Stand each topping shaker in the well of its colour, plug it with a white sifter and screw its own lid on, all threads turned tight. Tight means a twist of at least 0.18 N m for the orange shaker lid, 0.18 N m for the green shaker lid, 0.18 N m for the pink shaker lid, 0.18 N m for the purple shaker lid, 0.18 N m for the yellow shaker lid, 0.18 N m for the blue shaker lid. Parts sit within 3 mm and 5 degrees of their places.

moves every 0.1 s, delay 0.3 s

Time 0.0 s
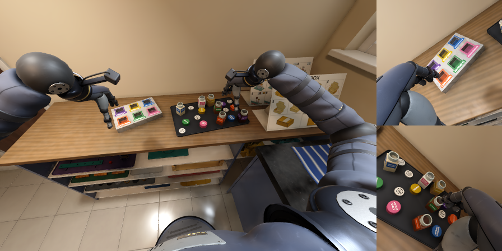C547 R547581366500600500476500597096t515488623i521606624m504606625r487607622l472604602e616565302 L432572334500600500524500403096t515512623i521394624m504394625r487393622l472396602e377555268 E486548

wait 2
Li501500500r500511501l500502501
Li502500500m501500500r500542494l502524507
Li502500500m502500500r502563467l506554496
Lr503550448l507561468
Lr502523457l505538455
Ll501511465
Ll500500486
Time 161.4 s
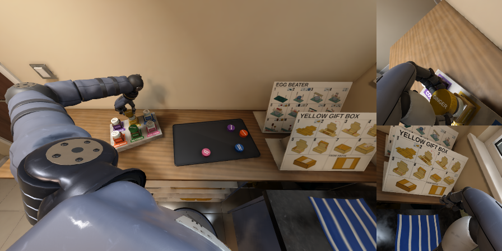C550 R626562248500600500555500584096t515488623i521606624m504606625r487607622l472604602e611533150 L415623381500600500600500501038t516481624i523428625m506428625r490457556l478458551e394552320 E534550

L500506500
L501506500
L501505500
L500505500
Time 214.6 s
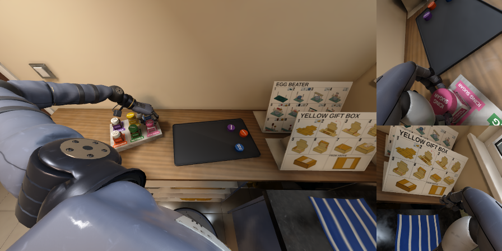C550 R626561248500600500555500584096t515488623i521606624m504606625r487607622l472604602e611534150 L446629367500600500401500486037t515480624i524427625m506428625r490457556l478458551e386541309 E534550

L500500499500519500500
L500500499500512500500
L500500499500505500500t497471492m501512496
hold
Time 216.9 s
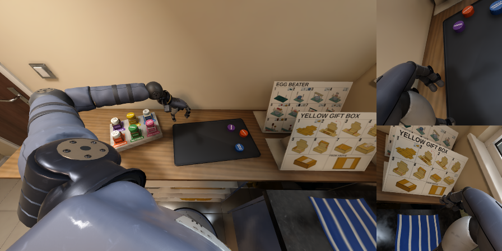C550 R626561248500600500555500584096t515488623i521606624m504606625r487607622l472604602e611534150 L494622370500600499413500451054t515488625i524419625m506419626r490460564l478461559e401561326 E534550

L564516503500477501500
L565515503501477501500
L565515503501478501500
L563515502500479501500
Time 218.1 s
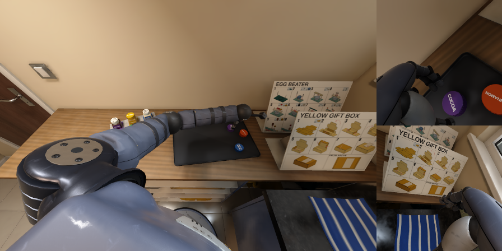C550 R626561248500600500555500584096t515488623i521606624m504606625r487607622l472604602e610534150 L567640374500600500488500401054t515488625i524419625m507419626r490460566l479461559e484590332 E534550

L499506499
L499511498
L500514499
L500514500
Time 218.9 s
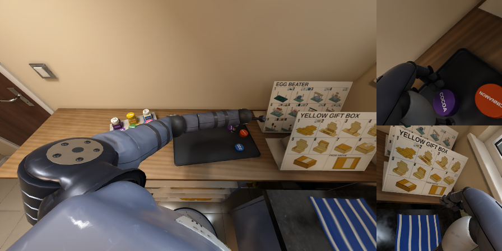C550 R626561248500600500555500584096t515488623i521606624m504606625r487607622l472604602e611534150 L568646374500600500491500400054t515488625i524419625m507419626r490460566l479461559e486592330 E534550

hold
hold
Lt500495500i500505500m500505500
hold
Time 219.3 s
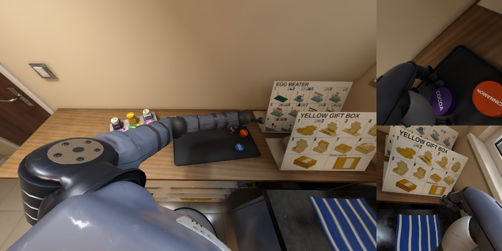C550 R626561248500600500555500584096t515488623i521606624m504606625r487607622l472604602e611534150 L568648374500600500491500400054t515488625i524419625m507419626r490460566l479461559e486592329 E534550

Lt500495500i500505500m500505500
Lt500496500i500505500m500506500
Lt500496500i500505500m500506500
Lt500496500i500505500m500506500
Lt500499499i499500500m500501499
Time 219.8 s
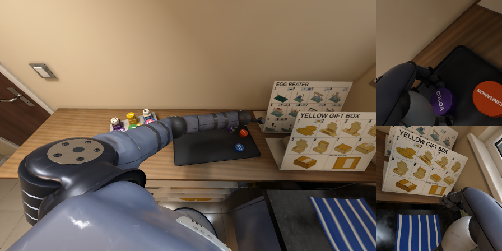C550 R626561248500600500555500584096t515488623i521606624m504606625r487607622l472604602e611534150 L568648374500600500491500400044t515483625i524424625m507424626r490460566l479461559e486592329 E534550

Lt501487498i499504499m499505498r500500499l500500499
Lt502476494i499509498m499510496r500500497l500500497
Lt502470492i499513497m499514495l501500497
L495497500500498500500i499514497r500500497
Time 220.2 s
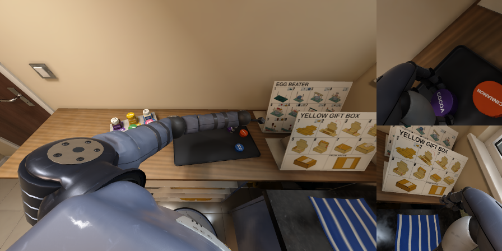C550 R626561248500600500555500584096t515488623i521606624m504606625r487607622l472604602e611534150 L568648374500600500491500400041t515483625i524427625m507427626r490460566l478461559e486592329 E534550

L488490500500496500500i498515497m500516495r500500497l501499498
L476486500500492500500l501499498
L464485500500488500500t502472492m500515495r500500497l500500498e473501509
L452486500500485500500t502471492l500500498e465502510
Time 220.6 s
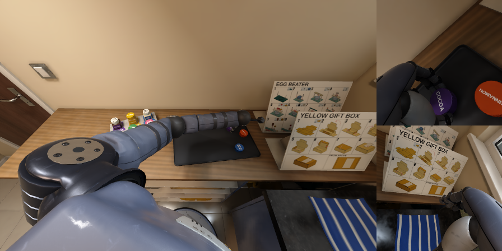C550 R626561248500600500555500584096t515488623i521606624m504606625r487607622l472604602e611534150 L566647374500600500493500400037t515480624i524428625m506427625r490460562l479461556e486592330 E534550

L444486500500485500500r500499497l500500498e458503508
L439487499500485500500e454503506
L438487499499484501500l500499498e454501504
L437488500499484501500r499499499e455499502
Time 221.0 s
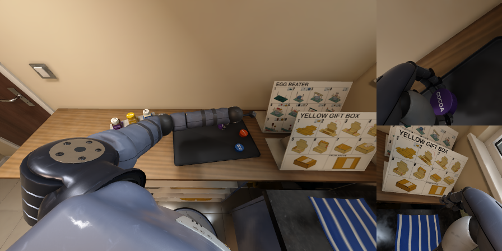C550 R626561248500600500555500584096t515488623i521606624m504606625r487607622l472604602e611533150 L549640374501600501512501401037t515480624i523428625m506428625r491460559l479460553e474593333 E534550

L438487500499484501500e455497499
L438487500500484500500e455495497
L437487499500484500500r500499499l500499500e454492496
L437488499499484501500
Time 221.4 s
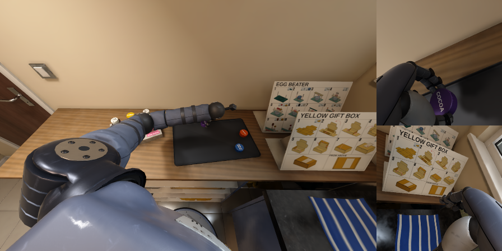C550 R626561248500600500555500584096t515488623i521606624m504606625r487607622l472604602e611534150 L522635373500600501535500406037t515480624i523428625m506428625r490458557l479459551e453594335 E534550

L438487500499484501500
L438487500499484500500
L438487500500484500500
L438487500500485501500e456474488
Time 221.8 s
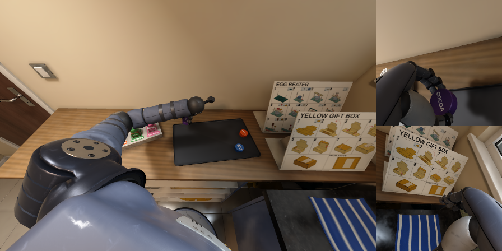C550 R626561248500600500555500584096t515488623i521606624m504606625r487607622l472604602e611534150 L494629373500600500557500417037t515480624i523428625m506428625r490458556l478458551e433591333 E534550

L438487500499485501500e457468487
L438487500499484500500e458464484
L438487499500484500500e462457483
L438487500500484501500e464447482
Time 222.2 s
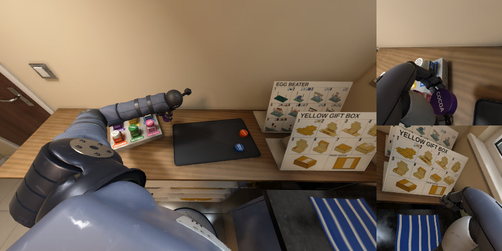C550 R626561248500600500555500584096t515488623i521606624m504606625r487607622l472604602e611534150 L467623373500600501574500433037t515480624i523428625m506428625r490458556l478458551e413582327 E534550

L439487500500485501500
L439487500500485500500
L439486500500484500500
L439487500500484500500t501471492e495438482
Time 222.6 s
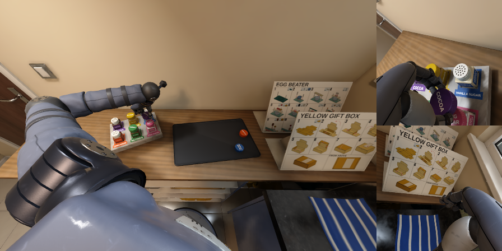C550 R626561248500600500555500584096t515488623i521606624m504606625r487607622l472604602e611534150 L439618373500600500588500453037t515480624i523428625m506428625r490458556l478458551e395563320 E534550

L438491499500484500500
L443498499500484501500
L453508500499485501500
L468516501499486500500
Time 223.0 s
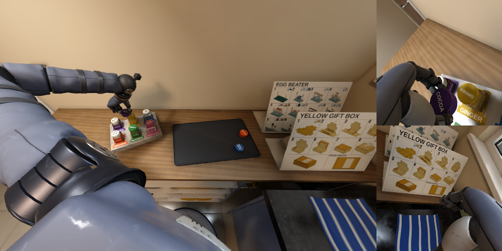C550 R626562248500600500555500584096t515488623i521606624m504606625r487607622l472604602e611533150 L412613372501600501597500475037t515480624i523428625m506428625r490458556l478458551e389532312 E534550

L483520500500488500500
L494517500500492501500
L499510500
L501505500
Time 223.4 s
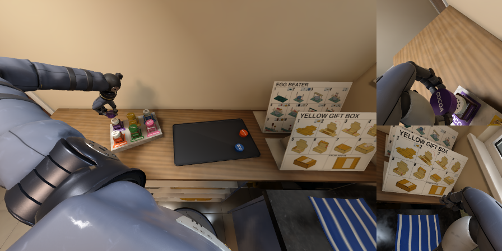C550 R626561248500600500555500584096t515488623i521606624m504606625r487607622l472604602e611534150 L395617372501600500600499498037t514480624i523428625m506428625r490458556l478458551e389526309 E534550

L500503499
L500503500
hold
L500501500
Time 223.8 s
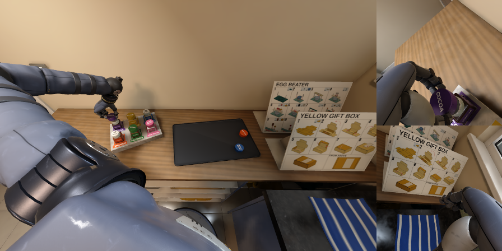C550 R626561248500600500555500584096t515488623i521606624m504606625r487607622l472604602e611533150 L394621372500600500600500503037t514480624i523429625m506428625r490458556l478458551e389531311 E534550

hold
hold
hold
L500501500501500500500
L500504500502500500500
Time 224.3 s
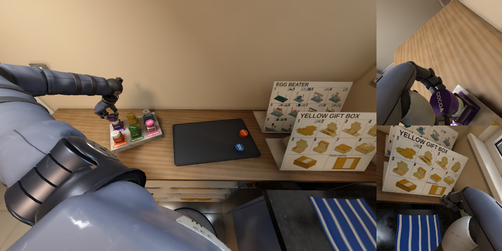C550 R626561248500600500555500584096t515488623i521606624m504606625r487607622l472604602e611533150 L394622372500600500600500503037t514480624i523429625m506428625r490458556l478458551e389531311 E534550

L500505500502500500500
L500505500502500500500
L500506500
L500506500
